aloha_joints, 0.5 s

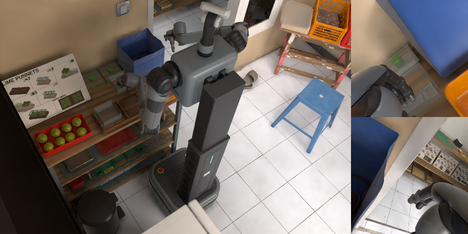R joints 35 56 -63 105 25 -67 83, 574 -206 138, -8 3 -100, 96 -28 -9, 96, tips 17 -13 122, 29 104 124, 6 107 125, -13 40 67. L joints -10 16 -26 102 -9 -53 33, 484 183 38, 1 -1 -100, -100 0 -1, 24, tips 16 -27 124, 25 -67 125, 6 -67 125, -13 -40 67. Torso joints 862. Base. Camera -754 814 1726, 43 -37 -82, -57 -82 7
[-0.171, 0.278, -0.458, 1.778, -0.150, -0.921, 0.569, 0.25, 0.016, -0.027, 0.124, 0.025, -0.067, 0.125, 0.006, -0.067, 0.125, -0.013, -0.040, 0.067, 0.617, 0.972, -1.104, 1.837, 0.434, -1.175, 1.445, 1.00, 0.017, -0.013, 0.122, 0.029, 0.104, 0.124, 0.006, 0.107, 0.125, -0.013, 0.040, 0.067, 0.862, 0.000, 0.000, 0.000]

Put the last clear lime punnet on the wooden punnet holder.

[-0.172, 0.278, -0.458, 1.779, -0.151, -0.921, 0.569, 0.06, 0.016, -0.037, 0.124, 0.024, -0.056, 0.125, 0.006, -0.060, 0.125, -0.013, -0.040, 0.067, 0.617, 0.972, -1.104, 1.837, 0.434, -1.174, 1.445, 1.00, 0.017, -0.012, 0.122, 0.029, 0.106, 0.124, 0.006, 0.106, 0.125, -0.013, 0.040, 0.067, 0.862, 0.000, 0.000, 0.000]
